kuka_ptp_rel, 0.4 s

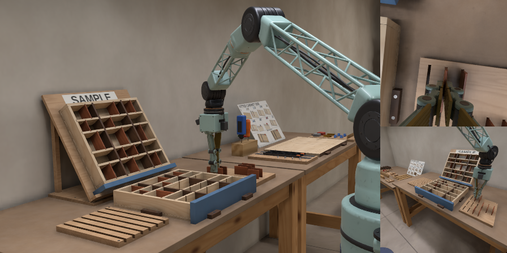R joints 33 59 66 0 55 -34, 863 -535 56, 0 0 -100, 2 -100 0, 3. Torso joints 149. Camera -177 1108 477, 58 -81 -12, -82 -58 -2

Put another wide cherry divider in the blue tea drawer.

PTP_REL {A1 0.00, A2 -1.10, A3 -0.22, A4 0.00, A5 1.29, A6 0.00}
GRIP(0.0)
